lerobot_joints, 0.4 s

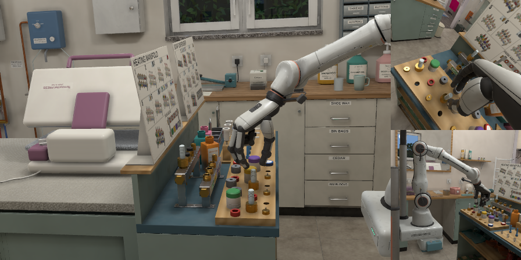R joints 15 -11 128 25 43 -70, 522 -24 974, 0 1 -100, 94 34 0, 35, tips 21 38 177, 34 95 178, 9 94 178, -14 57 94, -31 55 84. Torso joints 441. Base. Camera 450 1349 1435, 17 -95 -25, -98 -17 -5
{"j1.pos": 14.9, "j2.pos": -10.9, "j3.pos": 127.9, "j4.pos": 24.7, "j5.pos": 42.6, "j6.pos": -69.9, "grip.pos": 26, "thumb_x.pos": 21.1, "thumb_y.pos": 38.3, "thumb_z.pos": 176.8, "index_x.pos": 33.6, "index_y.pos": 94.7, "index_z.pos": 178.2, "middle_x.pos": 8.8, "middle_y.pos": 94.3, "middle_z.pos": 177.9, "ring_x.pos": -13.8, "ring_y.pos": 56.8, "ring_z.pos": 93.7, "little_x.pos": -30.6, "little_y.pos": 55.5, "little_z.pos": 84.3, "t1.pos": 441.5, "forward.pos": 0.0, "left.pos": 0.0, "turn_left.pos": 0.0}

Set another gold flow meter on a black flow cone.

{"j1.pos": 14.7, "j2.pos": -9.6, "j3.pos": 129.0, "j4.pos": 26.7, "j5.pos": 40.3, "j6.pos": -71.0, "grip.pos": 20, "thumb_x.pos": 21.6, "thumb_y.pos": 47.5, "thumb_z.pos": 174.8, "index_x.pos": 33.1, "index_y.pos": 89.9, "index_z.pos": 176.7, "middle_x.pos": 8.8, "middle_y.pos": 90.6, "middle_z.pos": 176.4, "ring_x.pos": -13.8, "ring_y.pos": 57.3, "ring_z.pos": 92.3, "little_x.pos": -30.0, "little_y.pos": 55.5, "little_z.pos": 83.3, "t1.pos": 441.5, "forward.pos": -0.1, "left.pos": 0.0, "turn_left.pos": 0.0}
